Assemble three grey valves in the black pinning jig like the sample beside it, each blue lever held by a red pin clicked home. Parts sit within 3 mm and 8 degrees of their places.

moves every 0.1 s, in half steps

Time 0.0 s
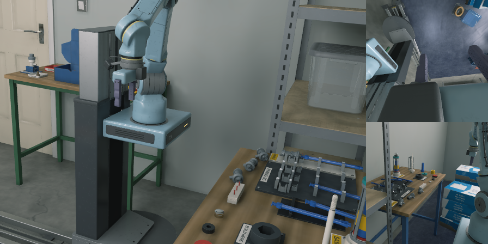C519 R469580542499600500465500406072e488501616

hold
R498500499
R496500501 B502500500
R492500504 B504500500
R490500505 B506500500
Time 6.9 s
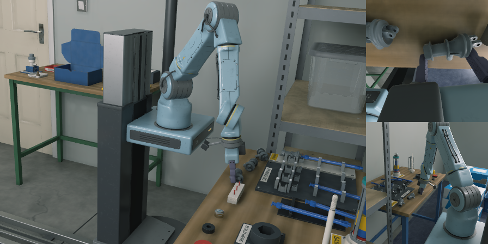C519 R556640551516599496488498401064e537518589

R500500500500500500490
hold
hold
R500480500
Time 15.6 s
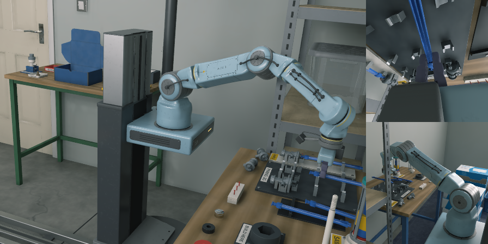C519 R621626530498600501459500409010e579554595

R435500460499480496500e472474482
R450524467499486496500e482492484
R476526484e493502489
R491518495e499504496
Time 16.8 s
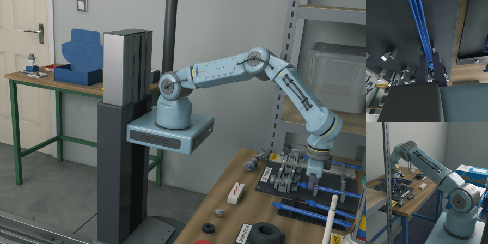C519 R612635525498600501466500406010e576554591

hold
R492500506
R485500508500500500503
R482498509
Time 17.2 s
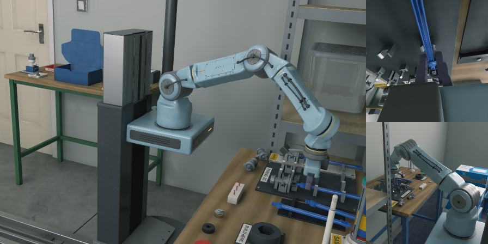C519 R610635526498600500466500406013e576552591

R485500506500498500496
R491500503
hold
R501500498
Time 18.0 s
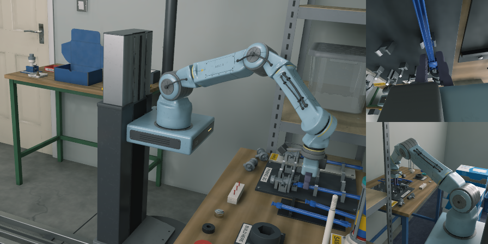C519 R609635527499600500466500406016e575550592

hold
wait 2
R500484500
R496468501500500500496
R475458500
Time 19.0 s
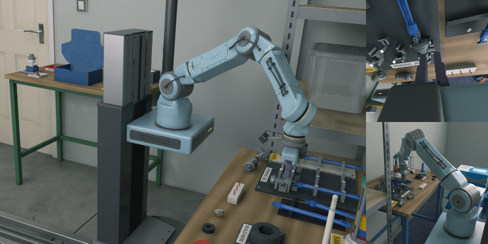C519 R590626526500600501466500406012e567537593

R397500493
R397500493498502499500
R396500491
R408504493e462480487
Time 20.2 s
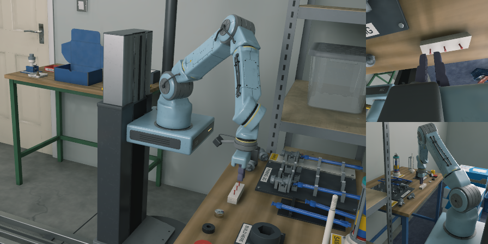C519 R558631524500600500465500406012e551529587

R500522500
R500518500
R499510497
R496504492
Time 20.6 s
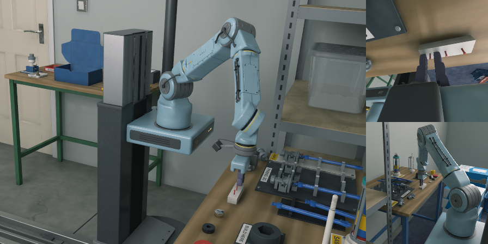C519 R558634523500600500465500406012e552531585

hold
hold
R502498501500500500487
hold
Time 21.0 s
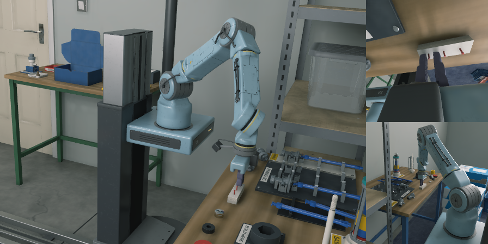C519 R557634523500600500465500406008e551531585

hold
hold
hold
R500500500
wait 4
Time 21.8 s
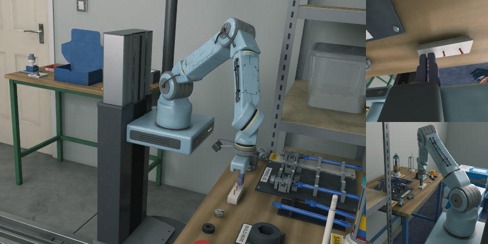C519 R557634523500600500465500406003e551531585

R500490500
R500480500
R502464501
R510456501
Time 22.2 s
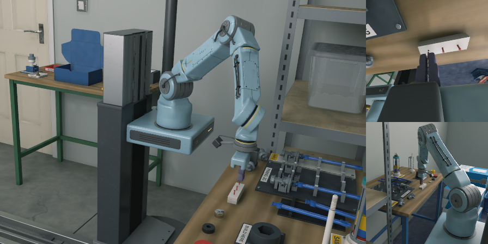C519 R557630523500600500465500406003e551529587

R540460505
R573474509
R595488512
R601496512e553526519
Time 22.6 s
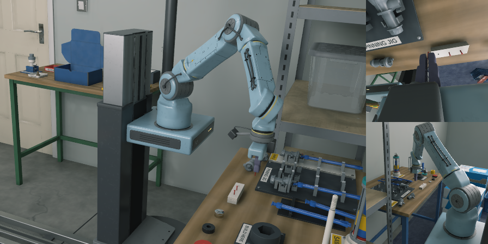C519 R572624524500600500465500406003e556529591

R605498514
R603500513
R595502512
R580506512
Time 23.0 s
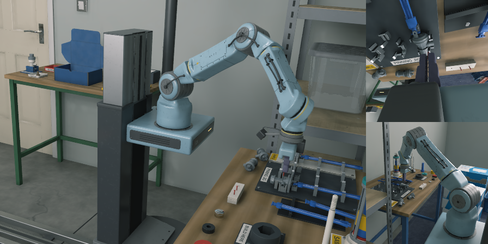C519 R594623527500600500465500406003e567536594

R554512507
R530518504
R512514502
hold
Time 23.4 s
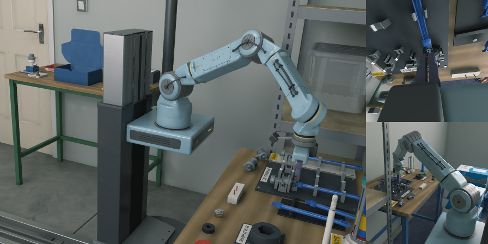C519 R602626528500600500465500406003e571540595

hold
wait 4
R498502499
R498506499
R498508499
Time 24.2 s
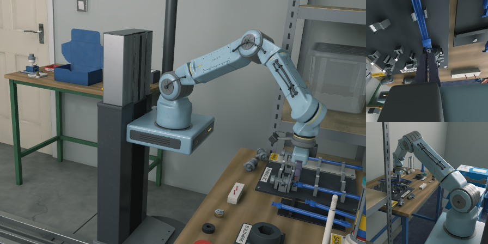C519 R602627528500600500465500406003e571540594

R500508500
R500508500
R500508500
hold
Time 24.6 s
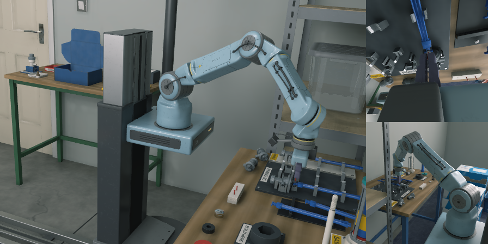C519 R602629528500600500465500406003e571541594

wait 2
R500500500
R500502500
R500506500
R500510500
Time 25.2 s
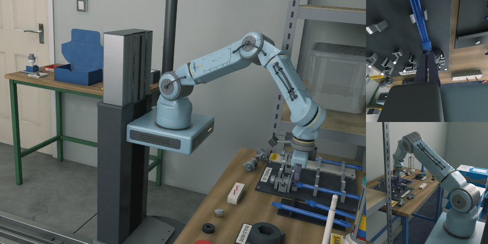C519 R602629528500600500465500406003e571541594

R500514500
R500516500
R500512500502500501500
hold
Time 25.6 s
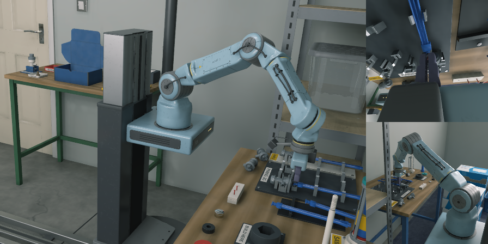C519 R602631528500600500465500406003e571542593

hold
R500502500500500500510
R500500500500500500507
R499498502
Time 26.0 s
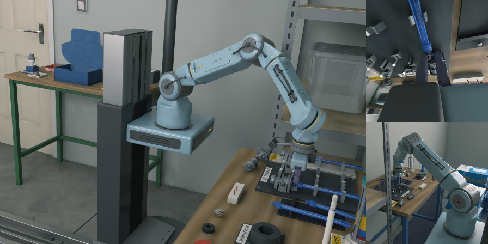C519 R602631528500600500465500406013e571543593

R499496502
R502490501
R501486498
R498488493
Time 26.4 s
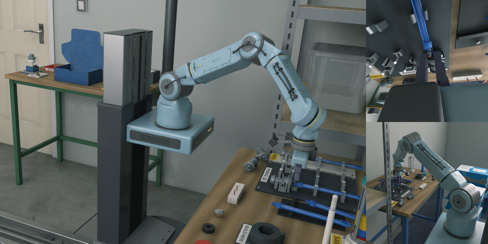C519 R602629528500600500465500406013e571541594

R496496488
R497508491
R499516497
R500520500
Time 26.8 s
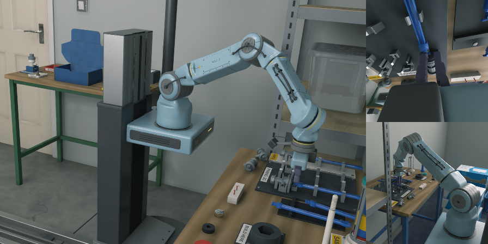C519 R601630526500600500465500406013e571543592

R499522502
R499528502
R499530502
R499524502
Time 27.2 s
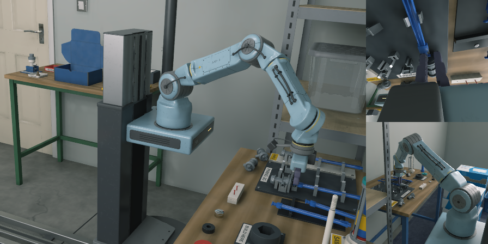C519 R601632526500600500465500406013e571543592

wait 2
R499506502
R497488508502500501540
R484472530499502497540e496458532
R469464557496504494540
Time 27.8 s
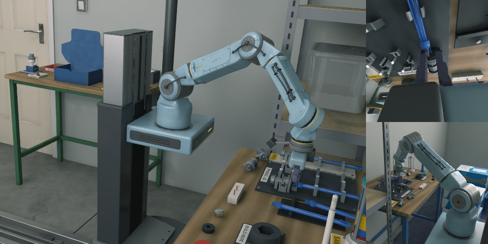C519 R600629529501600500465500407020e570539595

R457478580496506494540
R448492594496506494539
R448498599496506494500
R446498600494506494500
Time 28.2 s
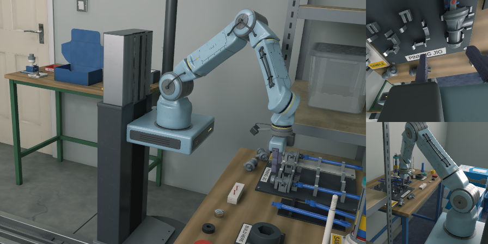C519 R589626549506600496460499408072e564522608

R447500598496508494500
R447500598496508494500
R449502591496506494500
R455504578497504495500
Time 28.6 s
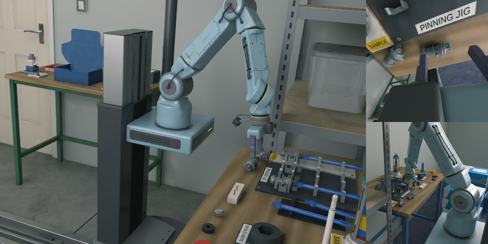C519 R578626570511599491455497411072e554510618

R469510555
R483516532500502500500
R494514513500500500500
hold
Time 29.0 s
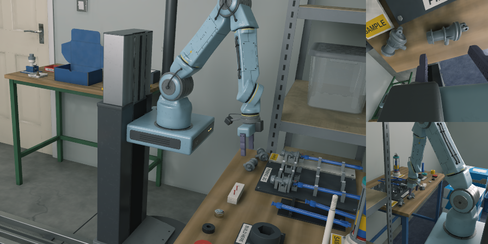C519 R574629578512599490454497411072e550507619

hold
hold
R503516499501498498500
R506532496501496498500
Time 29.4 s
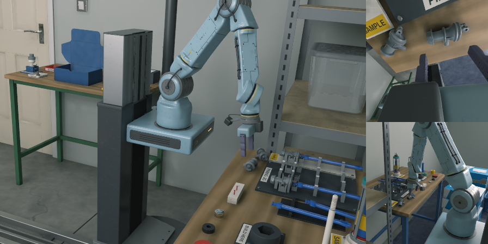C519 R574630578513599490455497411072e550508617

R506540494
R508540496
R505534497
R503524497500500500496
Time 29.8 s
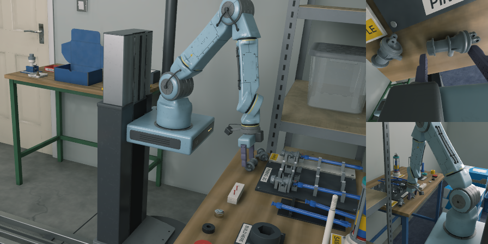C519 R575638577513599491456498410072e552513609

R501512496
R498504493
R497500495
hold
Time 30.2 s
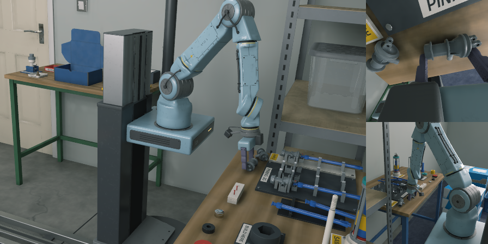C519 R575640576513599491456498410068e552514606

hold
R500500500500500500488
hold
hold
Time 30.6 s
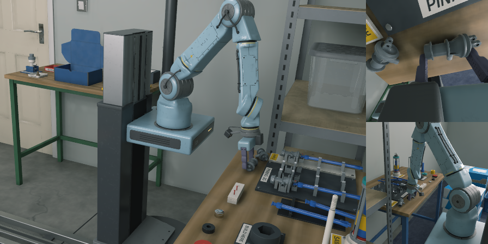C519 R575640576513599491456498410064e552514606

hold
hold
hold
R500500500500500500490
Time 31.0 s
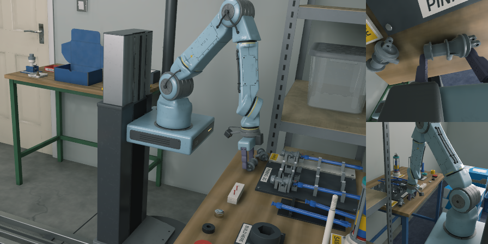C519 R575640576513599491456498410064e552514606

hold
hold
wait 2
R500484500
R500464500
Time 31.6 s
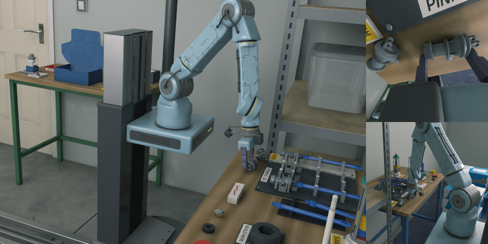C519 R575639576513599491456498410063e552513608

R501444498500494500500e498470558
R502434494499484502500e494470561
R506450487497466508500e496482539
R509478480496448511500e502498507
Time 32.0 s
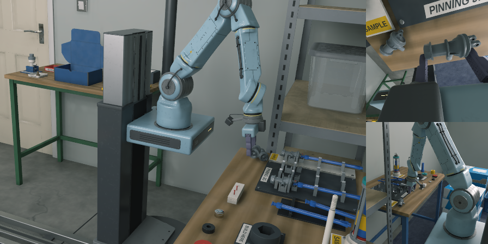C519 R576626575512599492469496405063e551508619

R509494473496442511500
R507498473496442511500
R509500472496442511500
R513500468496442511500
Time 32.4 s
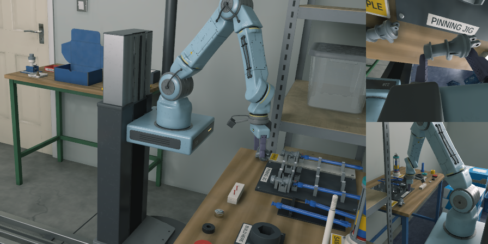C519 R577626569506600493514492401063e552510615

R511500466494442511500
R514500465494442511500
R516498463494442511500
R517498461496442511500
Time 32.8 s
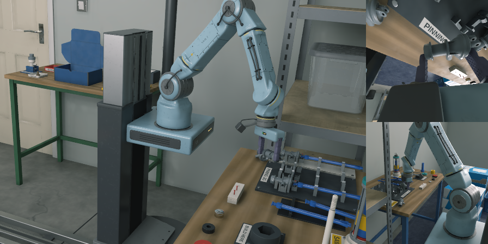C519 R580626561500600491556492418063e553513611

R519496460496442511500
R522498459494442511500e512518483
R524502459494444511500
R526508460497450509500
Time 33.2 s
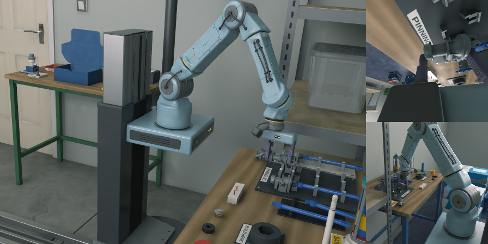C519 R585625552496599487587497450063e555517606

R520516471498468506500
R514520484499486502500
R508514494
R503504497498500499500
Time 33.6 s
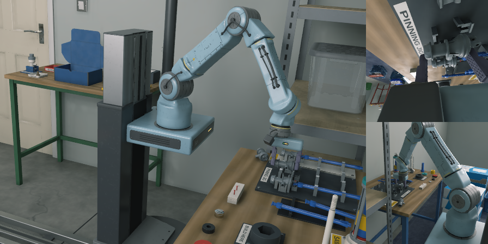C519 R588629547495599485593499464063e558521602

R500500500
R499500502500500500500
R500502500
R501510498499500502500
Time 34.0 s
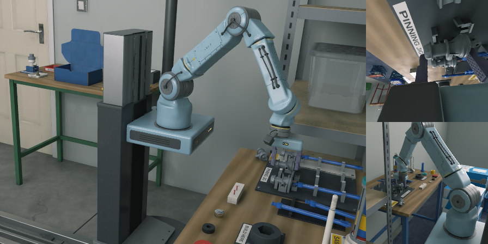C519 R588629547495599485593499464063e558521602

R501520498499500504500
R501522498
R500518500
R500516500
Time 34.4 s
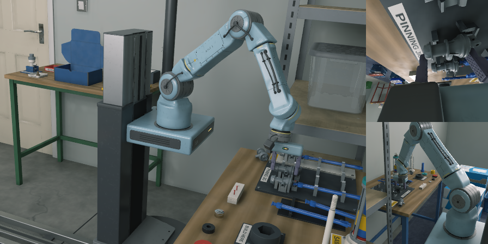C519 R588633547494599484593500464063e560524601

R500516500
hold
hold
hold
R500500500499500502510
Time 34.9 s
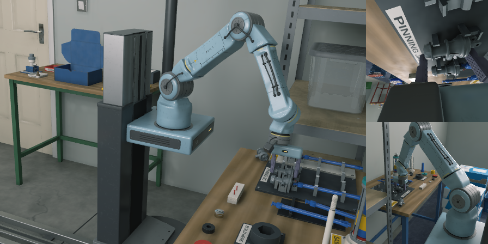C519 R589635547494599484593500464063e561525600

hold
hold
R498500499
R497500501
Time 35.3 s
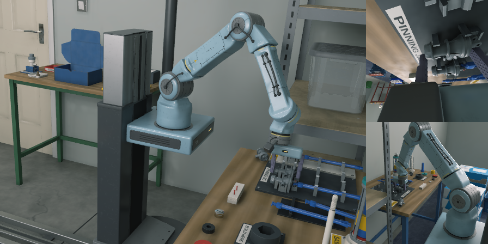C519 R588635547493598484593501464072e561525601

R495500503
hold
R497500501
hold
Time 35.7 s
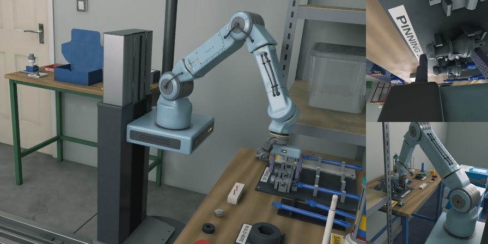C519 R588635547493598484593501464072e561524601

hold
hold
R500482500
R501464496501502498460
R511460480502518494460
